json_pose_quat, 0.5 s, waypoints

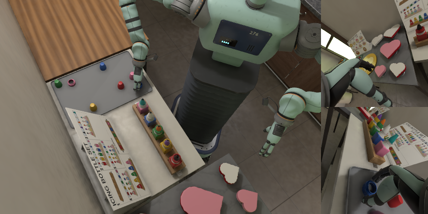R 173 -380 23, 0 0 -100, 99 11 0, 49, tips 13 9 104, 18 70 105, 4 70 105. L 374 209 245, 0 0 -100, -100 0 0, 81, tips 13 10 103, 18 -89 104, 3 -90 105. Base. Camera 800 -135 1137, -44 -8 -90, -31 95 7
{"right": {"position": [0.173, -0.380, 0.023], "rotation": [0.000, -0.667, -0.745, -0.002], "gripper": 0.049, "thumb": [0.013, 0.009, 0.104], "index": [0.018, 0.070, 0.105], "middle": [0.004, 0.070, 0.105]}, "left": {"position": [0.374, 0.209, 0.245], "rotation": [0.001, 0.707, -0.707, -0.001], "gripper": 0.081, "thumb": [0.013, 0.010, 0.103], "index": [0.018, -0.089, 0.104], "middle": [0.003, -0.090, 0.105]}, "base": [0.000, 0.000, 0.000]}

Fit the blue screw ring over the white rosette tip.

{"right": {"position": [0.173, -0.380, 0.018], "rotation": [0.001, -0.668, -0.744, -0.001], "gripper": 0.044, "thumb": [0.013, 0.012, 0.104], "index": [0.018, 0.067, 0.105], "middle": [0.004, 0.067, 0.105]}}
